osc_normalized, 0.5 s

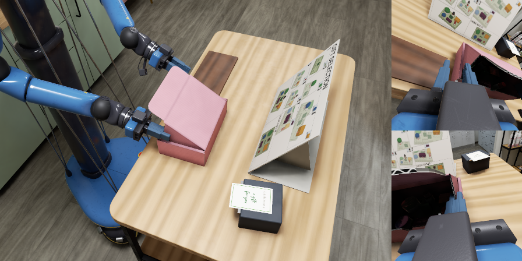R 444 -150 97, 98 3 -21, 3 -100 -1, 2. L 393 112 128, 91 -2 -41, 9 -97 25, 30. Base. Camera 776 -691 880, -25 58 -77, 93 37 -2

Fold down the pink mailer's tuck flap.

[0.000, 0.000, 0.000, 0.000, 0.000, 0.000, 0.90, 0.104, 0.039, 0.107, -0.502, 0.372, 0.040, 0.35, 0.000, 0.000, 0.000]
